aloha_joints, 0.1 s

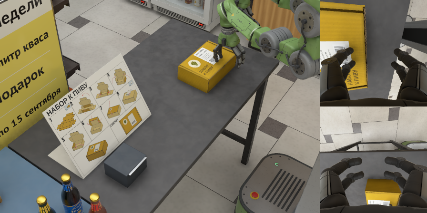R joints 9 5 59 35 142 115 -47, 585 -274 130, 9 0 -100, -100 0 -9, 46, tips 18 -31 130, 18 31 131, -18 31 131, -18 -31 131. L joints -25 -6 75 22 47 -124 68, 455 5 106, -17 0 -99, -99 0 17, 94, tips 19 55 146, 18 -55 147, -18 -55 147, -18 55 147. Torso joints 793. Base. Camera -211 1406 1298, 43 -57 -70, -80 -61 0
[-0.433, -0.107, 1.311, 0.385, 0.827, -2.163, 1.192, 0.75, 0.019, 0.055, 0.146, 0.018, -0.055, 0.147, -0.018, -0.055, 0.147, -0.018, 0.055, 0.147, 0.154, 0.081, 1.032, 0.614, 2.485, 2.009, -0.816, 0.37, 0.018, -0.031, 0.130, 0.018, 0.031, 0.131, -0.018, 0.031, 0.131, -0.018, -0.031, 0.131, 0.793, 0.000, 0.000, 0.000]

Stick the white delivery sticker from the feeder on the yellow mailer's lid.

[-0.435, -0.107, 1.295, 0.386, 0.820, -2.147, 1.184, 0.75, 0.019, 0.055, 0.146, 0.018, -0.055, 0.146, -0.018, -0.056, 0.146, -0.018, 0.055, 0.147, 0.153, 0.088, 1.025, 0.610, 2.487, 2.005, -0.813, 0.37, 0.018, -0.031, 0.130, 0.018, 0.031, 0.131, -0.018, 0.032, 0.131, -0.018, -0.030, 0.130, 0.793, 0.000, 0.000, 0.000]
